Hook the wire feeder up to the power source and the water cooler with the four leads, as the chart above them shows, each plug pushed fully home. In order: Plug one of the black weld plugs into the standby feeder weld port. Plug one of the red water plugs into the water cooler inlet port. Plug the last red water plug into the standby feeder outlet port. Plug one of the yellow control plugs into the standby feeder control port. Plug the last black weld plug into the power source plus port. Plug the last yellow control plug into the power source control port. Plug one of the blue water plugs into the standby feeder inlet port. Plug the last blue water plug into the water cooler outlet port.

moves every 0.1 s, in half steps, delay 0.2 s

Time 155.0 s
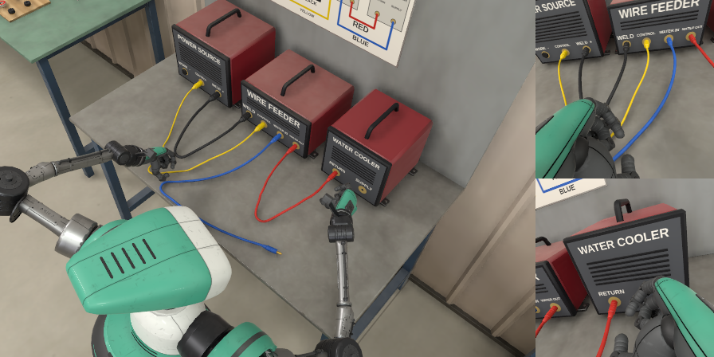C552 R561818483459558571580485558014t517527606i517567608m506544574r490540566l478540559e553814351 L431823504539591483466497406012t517472606i518434608m507456574r490459566l478461559e350749431

B501430490
B501430490
B501432490
B501435491
B501438491
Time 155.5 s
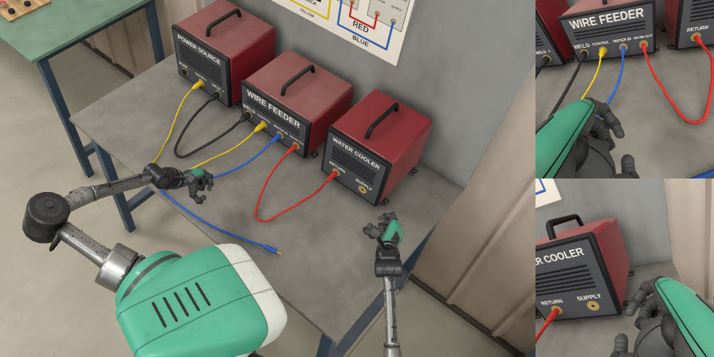C552 R592818455461557572582485556014t517527606i517567608m506544574r490540566l478540559e580814324 L463823481538591482462497407012t517472606i518434608m507456574r490459566l478461559e379749411

B501444492
B501451493
B501459494
B500467495
B500477497
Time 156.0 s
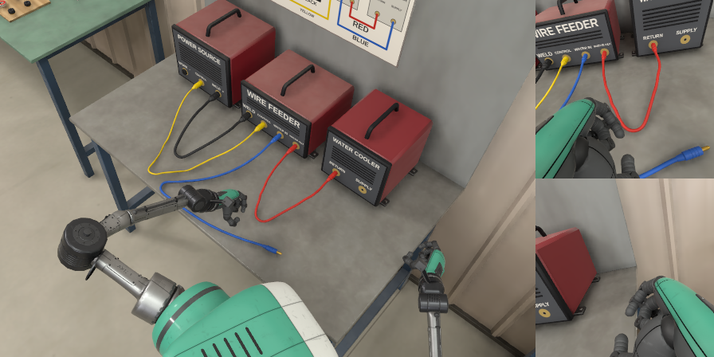C552 R615818433463557573583485553014t517527606i517567608m506544574r490540566l478540559e600814303 L487823462537591481460497408012t517472606i518434608m507456574r490459566l478461559e401749395

B500486499
hold
hold
hold
hold
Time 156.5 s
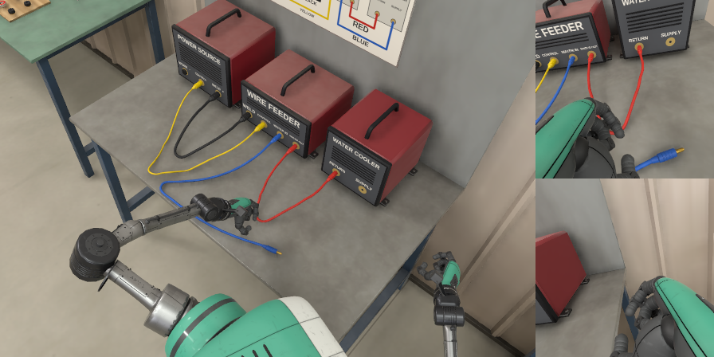C552 R620818428464557573583485553014t517527606i517567608m506544574r490540566l478540559e604814297 L493823458537591480459497409012t517472606i518434608m507456574r490459566l478461559e406749391

hold
R513506514 L501514498
R521514531 L497532501
R526518538 L496550502
R524516535 L495554504
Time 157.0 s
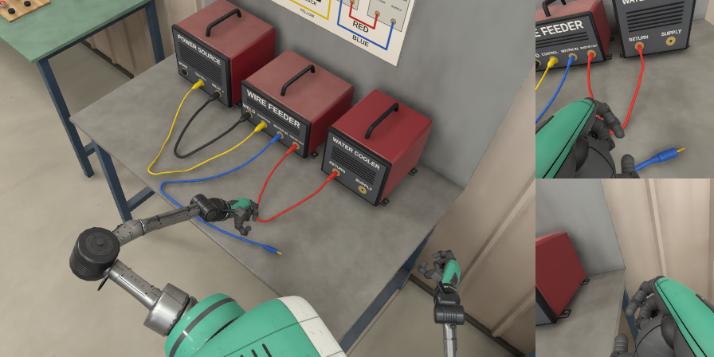C552 R622819431464557573583485553014t517527606i517567608m506544574r490540566l478540559e604814301 L492826458538591480459497409012t517472606i518434608m507456574r490459566l478461559e407749392

R516510521 L497546501
L497534498
L498518499
L498508499
hold
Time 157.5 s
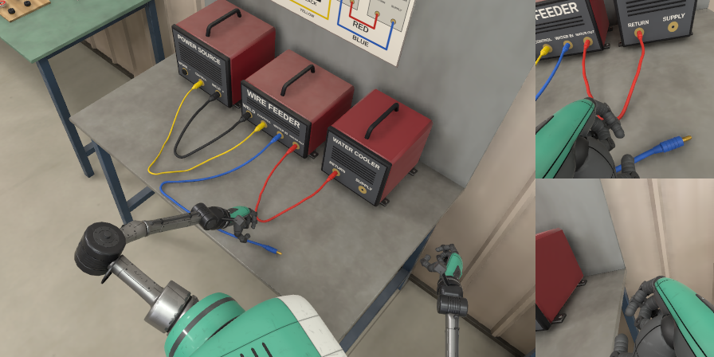C552 R625822436464557573583485553014t517527606i517567608m506544574r490540566l478540559e603812306 L492836458538591480459497409012t517472606i518434608m507456574r490459566l478461559e408751396

hold
L516510493500502500500
L531522486500504500500
L548534477500506500500
L552540475500506500500
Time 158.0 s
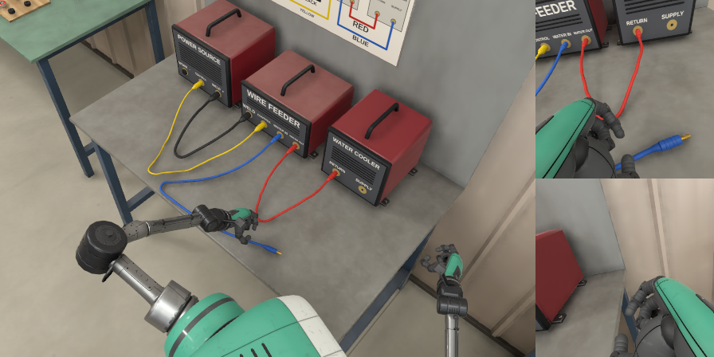C552 R625822436464557573584485553014t517527606i517567608m506544574r490540566l478540559e603812305 L496840456537591480458497409012t517472606i518434608m507456574r490459566l478461559e410752399

L542542480
L525540489
L509534496
L504528498
L500516500
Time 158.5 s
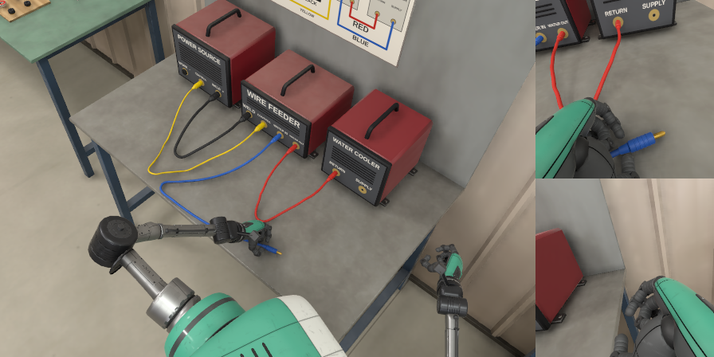C552 R625822436464557573583485553014t517527606i517567608m506544574r490540566l478540559e603812305 L503850453537591479456497410012t517472606i518434608m507456574r490459566l478461559e412760406

hold
hold
Lm499500501
Lt500498500i500502501
Lt500495500i500504501
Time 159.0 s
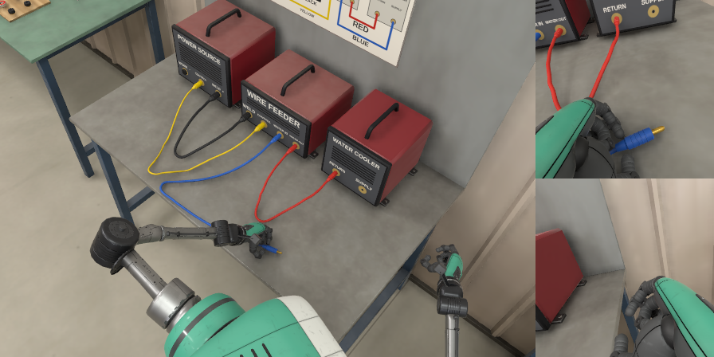C552 R625822436464557573584485553014t517527606i517567608m506544574r490540566l478540559e603812305 L503851453537591479456497410012t518472606i518434607m506457574r490459566l478461559e412761406

hold
Li500504500
Lt500498500i500504500
R500498500 Li500504500
Lt500498501i500504501
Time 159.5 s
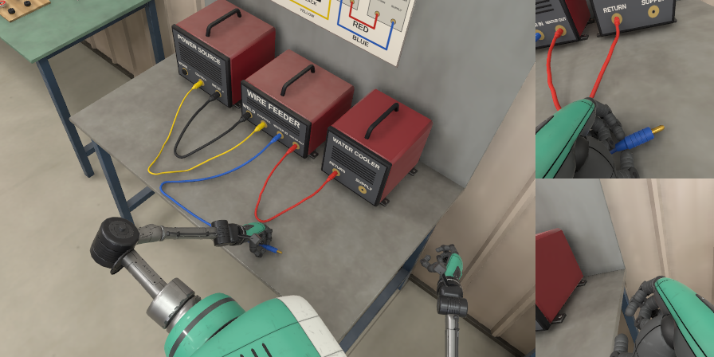C552 R625822436464557573583485553014t517527606i517567608m506544574r490540566l478540559e603812305 L503851453537591479456497410004t518467606i518439607m506457574r490459566l478461559e412761406

Lt500497501i500499501
Lt500499500i500500501
Lt500498498i501503498m500500499
L498504499500502500500t500495497i501507497m501500497r500500497l501500497
Lt501492496i502509496
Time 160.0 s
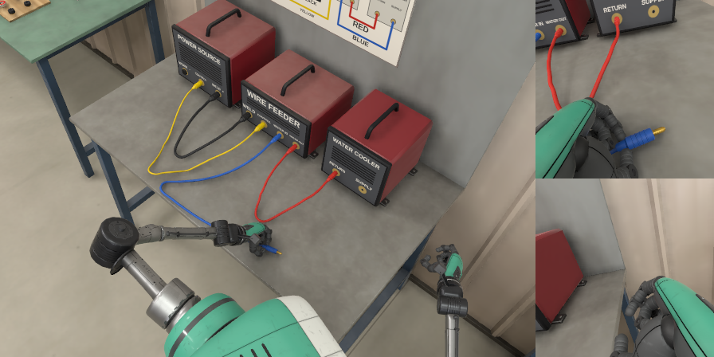C552 R625822436464557573583485553014t517527606i517567608m506544574r490540566l478540559e603812305 L503851453537591479456497410002t518465606i519440607m506457574r490459566l478461559e412761406

Li501508497m500500497r500500497
Lm500500497r500500497l501500498
Lt501492496i501508496m500500497l501500498
Lm500500497r500500497l500500498
Lm500500497r500499497l500500498
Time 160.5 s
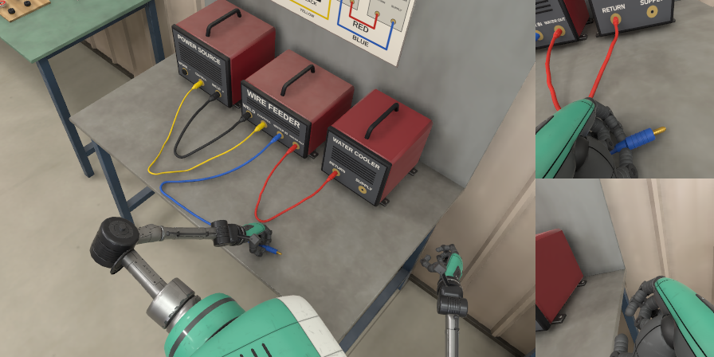C552 R625822436464557573584485553014t517527606i517567608m506544574r490540566l478540559e603812305 L503851453537591479455498411000t518465606i519442607m506457569r490460561l479461555e412761406

L500500500
L500492500m500500497r500499497l500499498
L502480501500498500500t500494497i501507497
L513474505498490499500t500497499i500504499m500499498r500499498
L528474507499480497500t500498499i500503499l500499499
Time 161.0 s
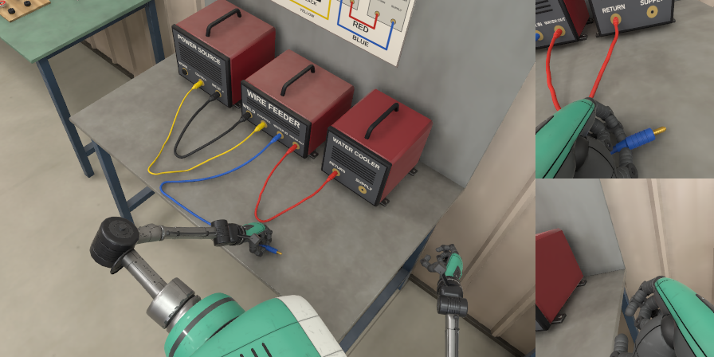C552 R625822436464557573583485553014t517527606i517567608m506544574r490540566l478540559e603812305 L504848453537591479456497410000t518465606i519442607m506457564r490459557l479460552e412760406

L544478512500470496500m500499499r500499499
L551480516500464496500
L557480517499462495500t501496498i501504498
L557478517499460495500
L556478514500460493500i501503498l500499500
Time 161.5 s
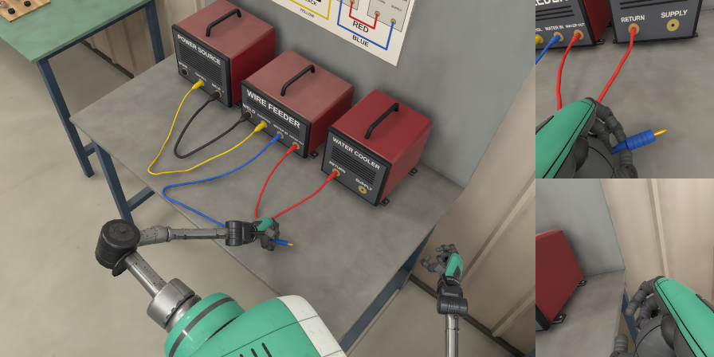C552 R625822436464557573584485553014t517527606i517567608m506544574r490540566l478540559e603812305 L514844457544589489479498402001t518465606i518442607m506455563r490458556l478459551e414769409

L555480513501460494500i501504498
L556482514501460494500t501495498i501505498
L555482516499460495500t501494497i501506497
L555482516499462495500t501493497i501507497
L555482516499462495500t501492496i501507496
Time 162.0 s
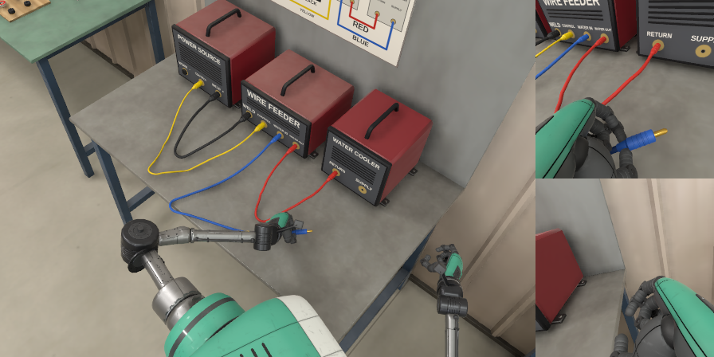C552 R625822436464557573584485553014t517527606i517567608m506544574r490540566l478540559e603812305 L530838462550586506518497402001t518465606i519443607m506455563r490457556l478458551e425783419

L557486517500464496500t501491496
L557490521500464496500t502490496i501509496
L558494524499466495500
L557498529499470495500t502492496i501507496e589532515
L558502531500472496500t501491495i501508495e588524512
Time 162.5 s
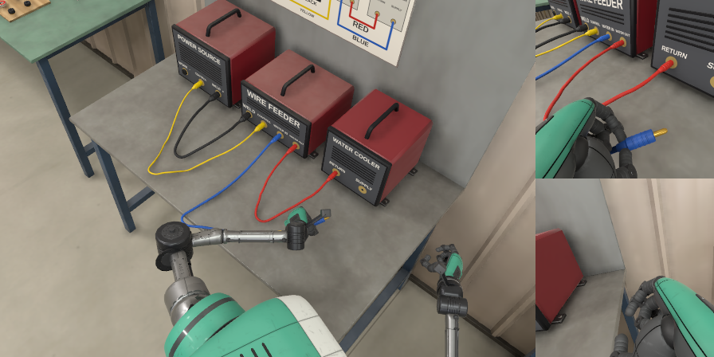C552 R625822436464557573584485553014t517527606i517567608m506544574r490540566l478540559e603812305 L543836467550585520545495411001t517465606i519443608m506455563r490457556l478458551e446797426

L557506533500474496500t502490495
L554510534499476495500
L552508535499478495500
L549510535500478496500
L549512535500480496500
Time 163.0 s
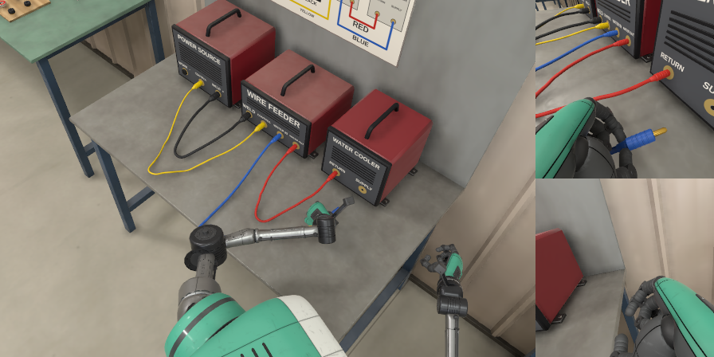C552 R626822436464557573584485553014t517527606i517567608m506544574r490540566l478540559e603812305 L558837476547583530563492423001t517465606i518443607m506455563r490457556l478458551e467803427

L549514535500482496500
L546514536500482496500
L544512532498484496500e574488485
L538510529499486497500e566484485
L524504519501490498500
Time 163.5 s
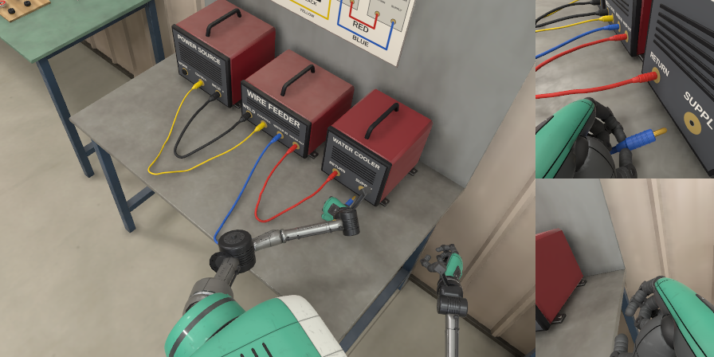C552 R626822436464557573584485553014t517527606i517567608m506544574r490540566l478540559e603812305 L570841485544582537575489434001t517465606i518443607m506455563r490457556l478458551e487803424

L508502507501496498500
Lt502492496i501507496
Lt502495498i501504498m500499499r499499500
Lt502496498
Lm500500501
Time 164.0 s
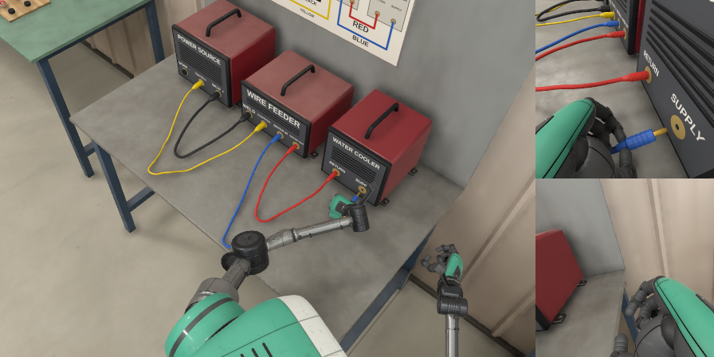C552 R625822436464557573583485553014t517527606i517567608m506544574r490540566l478540559e603812305 L573841488544581539577488437001t517465606i518443608m506455563r490457556l478458551e492801422

L502502504t501496498
L506506510
L507508516
L509508517
L509504512
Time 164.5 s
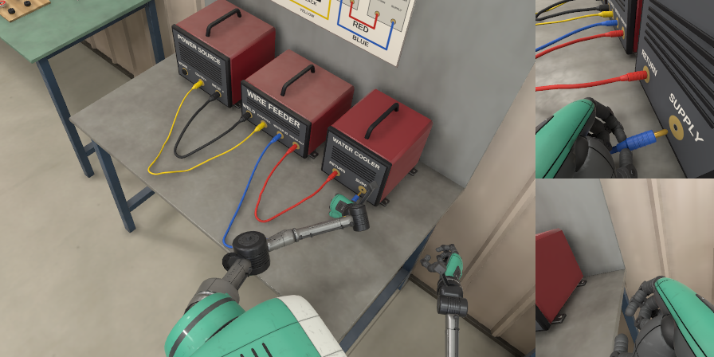C552 R625822436464557573584485553014t517527606i517567608m506544574r490540566l478540559e603812305 L574843490544581538577488437001t517465606i519443608m506455564r489457556l478458551e494801422

L508498509
L508494507500500500500
L506492506499500502500
L502492504496500502500
L502490501496502502500
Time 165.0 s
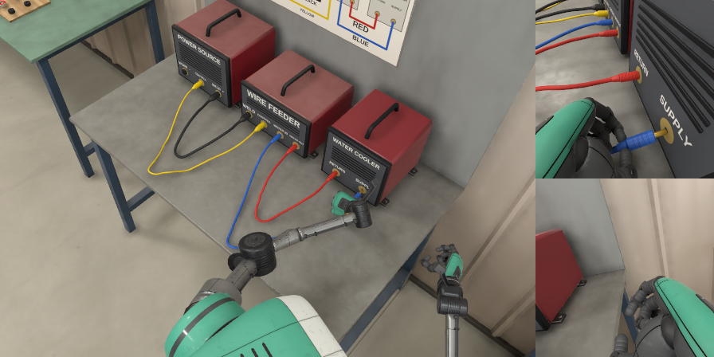C552 R625822436464557573584485553014t517527606i517567608m506544574r490540566l478540559e603812305 L576843492543582538577488437001t517465606i519443608m506455564r489457556l478458551e498800421

L500488500495504504500t502495498
L499486502495504504500t502494497i501505497m500500499
L501486503495502504500t502493497i501506497
L503486502495502504500t502492496i501507496
L504488500495502504500t501491496i501508496
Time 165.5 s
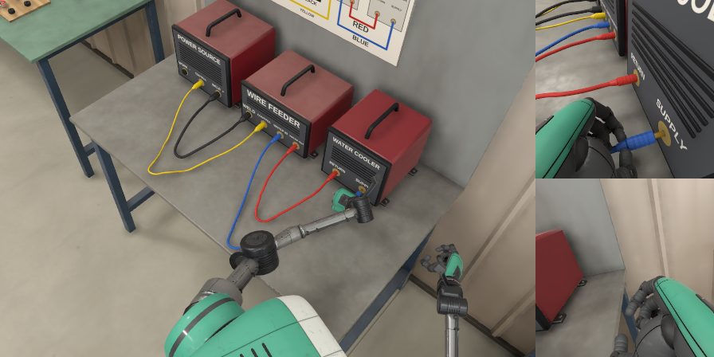C552 R625822436464557573583485553014t517527606i517567608m506544574r490540566l478540559e603812305 L575840492541585533576488436001t517465606i519442608m506455563r489457556l478458551e499798421

L502492501t501490495i502509495
hold
hold
hold
hold
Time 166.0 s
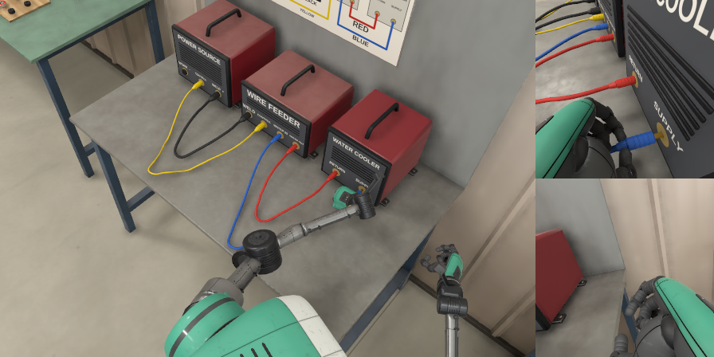C552 R625822436464557573583485553014t517527606i517567608m506544574r490540566l478540559e603812305 L575839493540586531576488436001t517465606i519442608m506455563r489457556l478458551e501796420

L506494501t502489494i502511494
L510494503t502488494
L514494508
L516496509i501512493
L514496508
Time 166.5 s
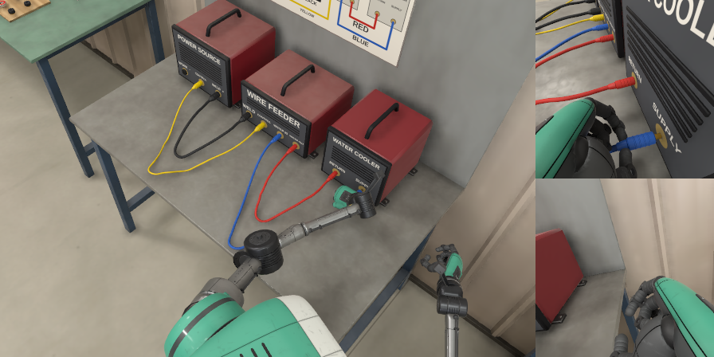C552 R625822436464557573583485553014t517527606i517567608m506544574r490540566l478540559e603812305 L576839493540586531576488436001t517464606i520442608m506455563r489457556l478458551e503795419

L516494509
L518494513
L520494514
L517494510
hold
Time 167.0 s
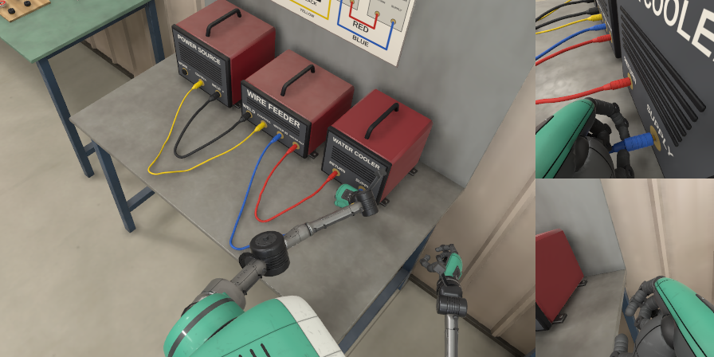C552 R625821436464557574583485553014t517527606i517567608m506544574r490540566l478540559e603812305 L578839495539586532577488437001t513464605i524442609m506455563r489457556l478458551e507793417

L507494500
L502494497
L500494493
L496494491
hold
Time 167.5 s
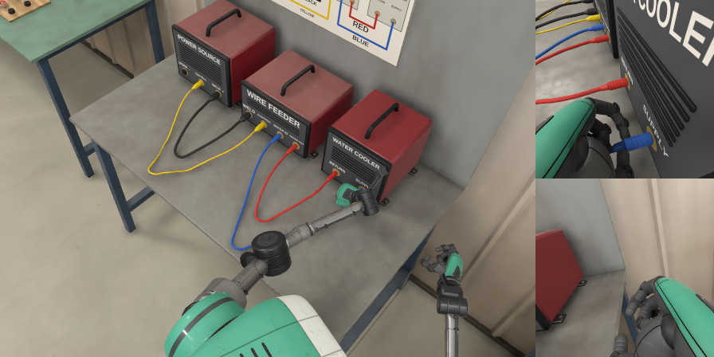C552 R626822436464557573584485553014t517527606i517567608m506544574r490540566l478540559e603812305 L578839495540586532576488436001t515464606i524441609m506455563r489457556l478458551e506794418

hold
L499494495
hold
hold
R487484483t500497500i500503500
R471468467t499492501i499509500 Lt502495498i496507494m500501502r500501502l501501501
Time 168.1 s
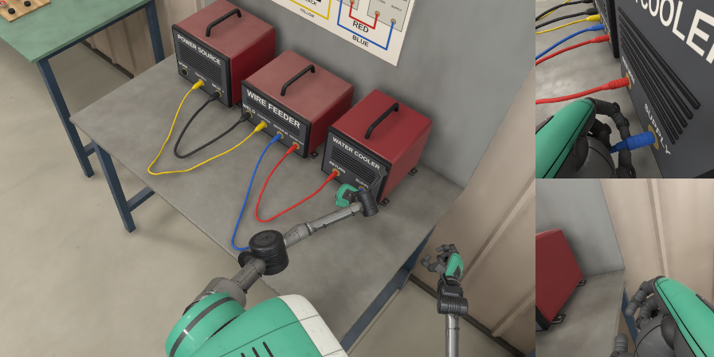C552 R626822436464557573584485553014t517527606i517567608m506544574r490540566l478540559e603812305 L578839495540586531576488436001t516464606i524441610m506455563r489457556l478458551e505794419

R456452452t498491501i499509500 Lt499507500i494494497m500500506r500501503l501502505
R451448446e512502451 L499492495t499517501i494484499m500501510r501502508l501502506
R456452452t499497500 L496478495t499517501i497481500m500501509r501502507l500501503
R468466463 L494462494i498487500r500501505l500500502
R482482480 L486450488t501505499l500500502
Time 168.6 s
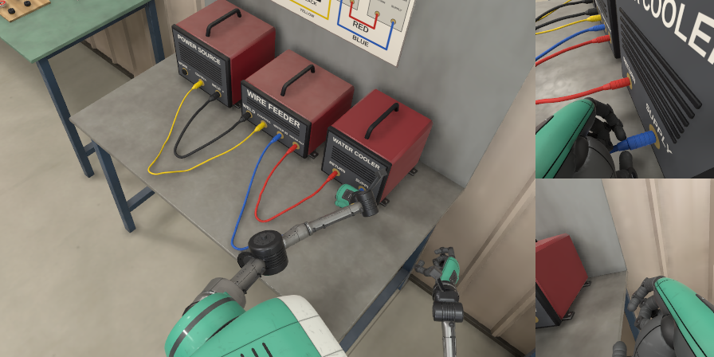C552 R617813426464557574584485552027t516517607i516576608m506544574r490540566l478540559e605814295 L578838494540586531576488436017t516475607i518431608m506456571r490459562l479460556e504794419

R492492493 L480444479t500502499i499500500r500500502
L466442464e443500530
L455442451l501500501e432502530
L446444441e429504526
L444446437l500501501e435502520
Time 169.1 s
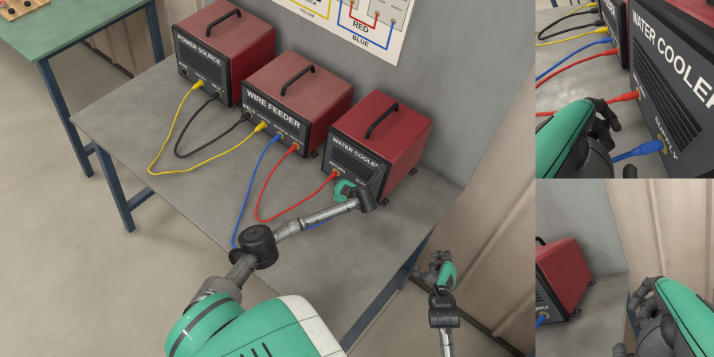C552 R614810423464557573583485553028t516517607i516577608m506544574r490540566l478540559e606814293 L572825488540586532576488436028t516483607i516423607m506457574r490460566l478460559e492794425

L444448437e443500515
L448452442e449498512
L457460454
L469472466
L485484482
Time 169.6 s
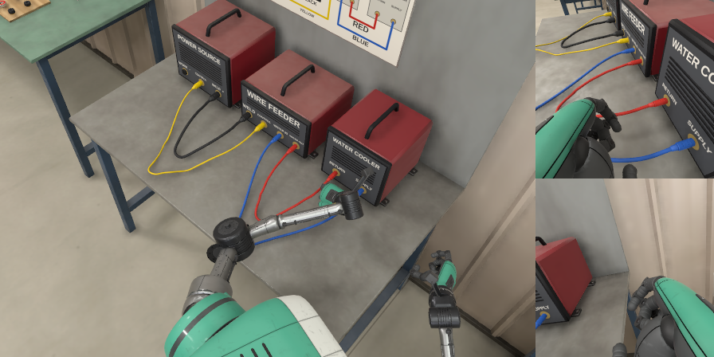C552 R614809423464557573583485553028t516517607i516577608m506544574r490540566l478540559e606814293 L559811473541586532576488436028t516483607i516423607m506457574r490460566l478461560e478794429

L495496493
hold
hold
hold
hold
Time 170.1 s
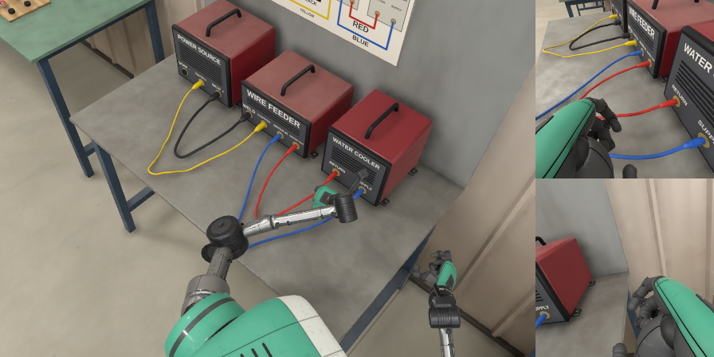C552 R614809423464557573583485553028t516517607i516577608m506544574r490540566l478540559e606814293 L556809470540586532576488436028t516483607i516423607m506457574r490460566l478461560e477794429

hold
hold
hold
hold
hold
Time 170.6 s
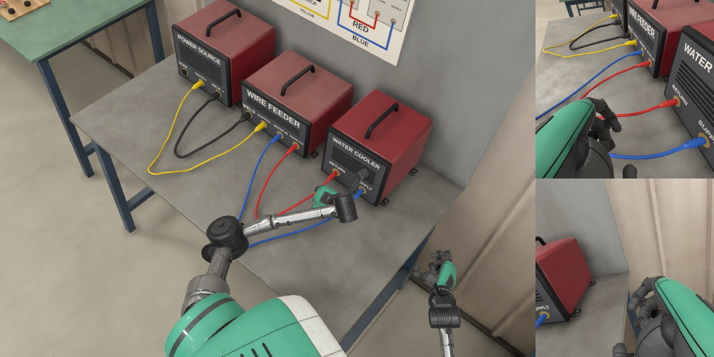C552 R614809423464557573583485553028t516517607i516577608m506544574r490540566l478540559e606814293 L556809470540586531576488436028t516483607i516423607m506457574r490460566l478461560e477794429

done
